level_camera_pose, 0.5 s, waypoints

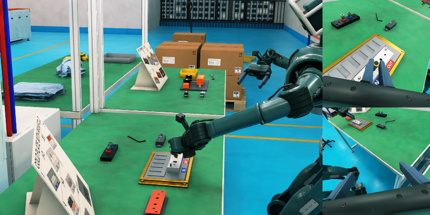R 441 434 2096, -57 57 -59, -72 0 69, 110. L 64 545 1444, -30 57 76, 93 0 37, 13. Base. Camera 626, 0 26 97, 100 -2 0
R610609774443557441428500569110 L516636611470557576593500537013 B500500500

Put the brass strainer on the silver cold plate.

L515639611470557576593500537010
